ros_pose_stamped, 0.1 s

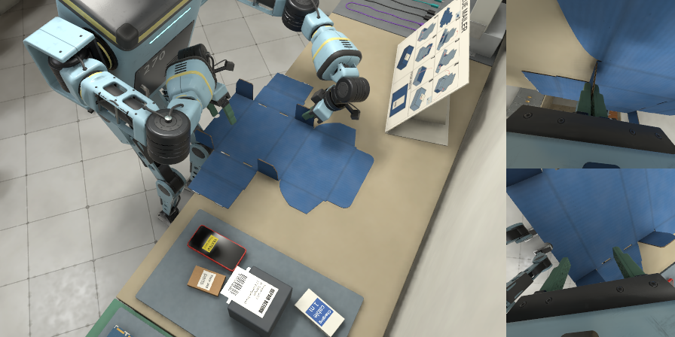R 313 -18 80, 36 2 -93, 92 -17 35, 79. L 515 153 45, -57 -4 -82, 5 -100 2, 3. Base. Camera 865 -653 1072, -31 44 -84, 83 55 -2
right_pose: {position: {x: 0.3131, y: -0.0178, z: 0.0799}, orientation: {x: 0.751, y: 0.635, z: 0.145, w: 0.110}}
right_gripper: {position: 0.0794}
left_pose: {position: {x: 0.5147, y: 0.1527, z: 0.0447}, orientation: {x: 0.954, y: 0.019, z: -0.298, w: 0.016}}
left_gripper: {position: 0.0025}
base: {forward: 0.0000, left: 0.0000, turn_left: 0.000}

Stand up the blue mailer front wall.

right_pose: {position: {x: 0.2755, y: -0.0197, z: 0.0454}, orientation: {x: 0.676, y: 0.699, z: 0.170, w: 0.157}}
left_pose: {position: {x: 0.5145, y: 0.1538, z: 0.0442}, orientation: {x: 0.955, y: 0.020, z: -0.295, w: 0.014}}
left_gripper: {position: 0.0000}
base: {forward: -0.0001, left: 0.0001, turn_left: 0.000}
